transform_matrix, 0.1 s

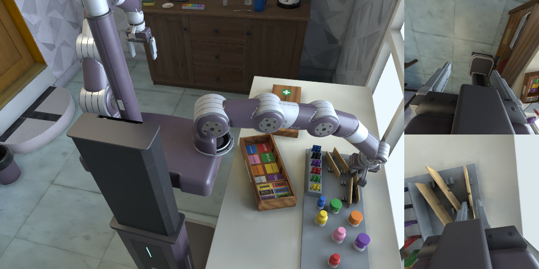R 289 -705 40, 39 2 -92, 2 -100 -1, 19. L 492 243 338, 0 0 -100, 0 -100 0, 94. Base. Camera -572 -387 1045, 65 24 -72, 28 -96 -7
right matrix: 0.922 0.019 0.386 0.289 0.014 -1.000 0.016 -0.705 0.386 -0.009 -0.923 0.040; gripper: 0.019
left matrix: 1.000 0.000 -0.002 0.492 0.000 -1.000 0.001 0.243 -0.002 -0.001 -1.000 0.338; gripper: 0.094
base: 0.000 0.000 0.000

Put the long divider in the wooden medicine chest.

right matrix: 0.920 0.020 0.392 0.289 0.013 -1.000 0.019 -0.704 0.393 -0.013 -0.920 0.040; gripper: 0.000
left matrix: 1.000 0.000 -0.001 0.493 0.000 -1.000 0.000 0.244 -0.001 0.000 -1.000 0.338
base: 0.000 0.000 0.001
